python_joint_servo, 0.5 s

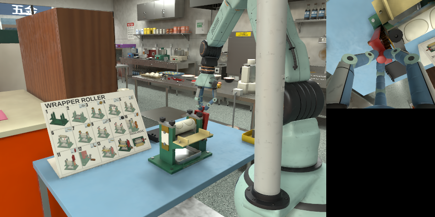R joints 21 16 114 11 47 -61, 405 -131 212, 2 10 -99, 85 53 7, 13, tips 0 -13 146, 13 8 146, -13 8 146. Torso joints 310. Base. Camera -285 672 501, 74 -61 -27, -64 -77 0
arm.servo_j([0.373, 0.274, 1.987, 0.185, 0.825, -1.060])
arm.gripper.move(0.013)
arm.move_thumb(0.000, -0.013, 0.146)
arm.move_index(0.013, 0.008, 0.146)
arm.move_middle(-0.013, 0.008, 0.146)
torso.move(0.310)
base.move(0.000, 0.000, 0.000)

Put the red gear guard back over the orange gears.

arm.servo_j([0.293, 0.283, 1.992, 0.060, 0.793, -0.876])
arm.gripper.move(0.000)
arm.move_thumb(0.000, 0.005, 0.136)
arm.move_index(-0.009, -0.005, 0.131)
arm.move_middle(0.009, -0.005, 0.131)
